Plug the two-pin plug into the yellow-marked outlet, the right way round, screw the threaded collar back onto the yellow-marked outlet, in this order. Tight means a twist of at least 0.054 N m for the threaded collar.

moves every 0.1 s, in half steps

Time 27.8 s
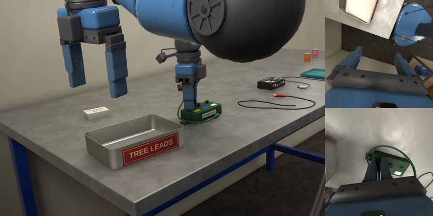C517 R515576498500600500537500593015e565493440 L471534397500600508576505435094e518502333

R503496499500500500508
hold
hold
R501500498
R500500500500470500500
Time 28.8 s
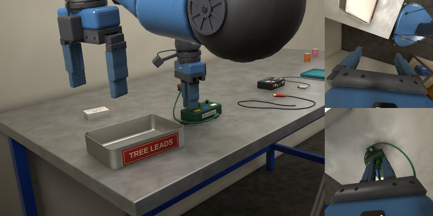C517 R516575498500600500461500592023e565493440 L471534397500600508576505435094e518502333

R500498500500390500500
R500500500500390500500
R500500500500392500500
R501500498501392498500
R501500498501390498500
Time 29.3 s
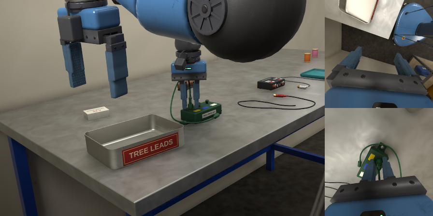C517 R515575498500600500401500513023e565493439 L471534397500600508576505435094e518502333

R500500500500390500500
R500498500500392500500
R500498500498392499500
R500500500498390499500
R500500500500390500500
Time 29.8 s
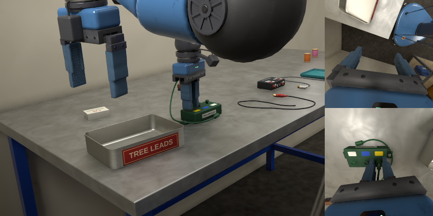C517 R515575498500600500447500415023e565493440 L471534397499600508576505435094e518502333

R500500500500392500500
R500498500500392500500
R500498500500392500500
R501500498500390500500
R500500500500390500500
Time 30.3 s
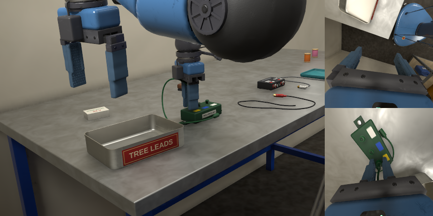C517 R515575498500600500546500411023e565493440 L471534397499600508576505435094e518502333

R500500500500390500500
R500498500500390500500
R501498498500392500500
R500500500500420500500
R500500500500464500500
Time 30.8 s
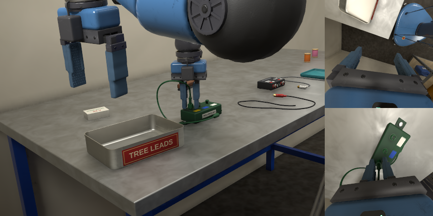C517 R515575498500600499599500486023e565493440 L471534397499600508576505435094e518502333

hold
R500500500500500500495
hold
hold
R501498498500502500495
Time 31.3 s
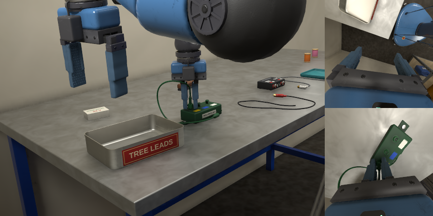C517 R515575498500600499599500490018e564493440 L471534397500600508576505435094e518502333

hold
R501498498500500500495
hold
hold
hold
R501498498500528500500
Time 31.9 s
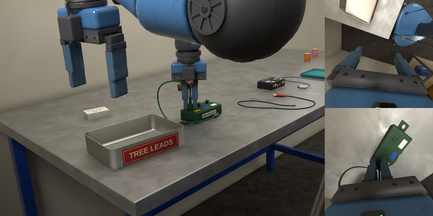C517 R515575498500600500599500486015e565493440 L471534397500600508576505435094e518502333

R501498498500574500500
R500498500500600500500
R500498500500608500500
R500498500500610500500
R500498500500608500500
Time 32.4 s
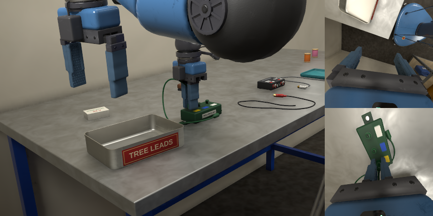C517 R515575498499600500546500411015e565493440 L471534397499600508576505435094e518502333

R500498500500608500500
R500498500500610500500
R500498500500610500500
R500498500500608500500
R500498500500608500500
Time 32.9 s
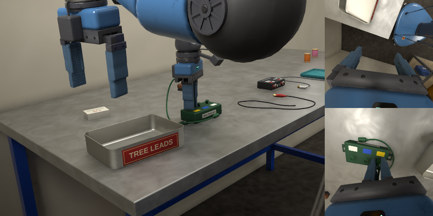C517 R515575498500600500456500410015e565493439 L471534397500600508576505435094e518502333

R500498500500610500500
R500498500500610500500
R502498501500608500500
R502498501500608500500
R502498501501610498500
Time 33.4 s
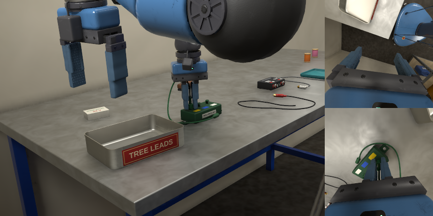C517 R515576498500600500400500502015e565493440 L471534397500600508576505435094e518502333

R502498501501610498500
R502498501502610501500
R502498501502608501500
R502498501500608500500
R502498501500610500500
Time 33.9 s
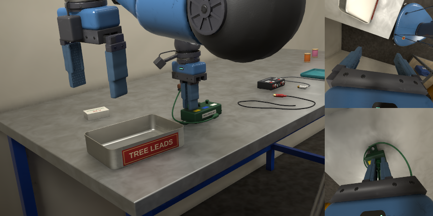C517 R515576498500600500451500587015e564493440 L471534397500600508576505435094e518502333

R502498501500610500500
R502496501500608500500
R502496501500608500500
R503496499501580498500
R503496499501538498500
